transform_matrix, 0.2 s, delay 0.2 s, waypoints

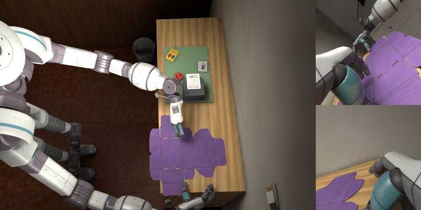R 845 -347 828, 22 82 -53, 97 -17 15, 114, tips 20 -5 153, 30 129 154, 6 131 155. L 776 -33 835, 26 -32 -91, 0 94 -33, 66, tips 18 -14 153, 29 -100 154, 6 -101 154. Base. Camera 687 -597 2393, -2 42 -91, 100 -2 -3
right matrix: -0.030 0.975 0.222 0.845 0.547 -0.170 0.820 -0.347 0.836 0.146 -0.528 0.828; gripper: 0.114; thumb: 0.020 -0.005 0.153; index: 0.030 0.129 0.154; middle: 0.006 0.131 0.155
left matrix: -0.964 -0.005 0.265 0.776 -0.093 0.943 -0.321 -0.033 -0.248 -0.334 -0.909 0.835; gripper: 0.066; thumb: 0.018 -0.014 0.153; index: 0.029 -0.100 0.154; middle: 0.006 -0.101 0.154
base: 0.000 0.000 0.000

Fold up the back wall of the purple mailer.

right matrix: -0.029 0.976 0.215 0.821 0.540 -0.166 0.825 -0.347 0.841 0.140 -0.522 0.826; gripper: 0.115; thumb: 0.016 -0.007 0.152; index: 0.030 0.130 0.154; middle: 0.006 0.131 0.154
left matrix: -0.966 -0.006 0.259 0.753 -0.094 0.940 -0.327 -0.034 -0.242 -0.341 -0.909 0.833; gripper: 0.068; thumb: 0.023 -0.013 0.153
base: 0.001 0.000 0.000
